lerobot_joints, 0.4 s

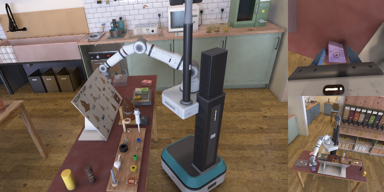R joints -46 59 65 0 57 141, 540 496 35, -1 0 -100, -100 10 1, 65. Torso joints 526. Base. Camera -957 899 850, 77 -38 -51, -49 -87 -9
{"j1.pos": -45.9, "j2.pos": 58.5, "j3.pos": 64.6, "j4.pos": 0.3, "j5.pos": 57.1, "j6.pos": 141.4, "grip.pos": 59, "t1.pos": 525.8, "forward.pos": 0.0, "left.pos": 0.0, "turn_left.pos": 0.0}

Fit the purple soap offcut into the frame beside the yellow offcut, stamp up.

{"j1.pos": -46.0, "j2.pos": 58.4, "j3.pos": 64.9, "j4.pos": 0.0, "j5.pos": 56.8, "j6.pos": 141.9, "grip.pos": 37, "t1.pos": 525.8, "forward.pos": 0.0, "left.pos": 0.0, "turn_left.pos": 0.0}
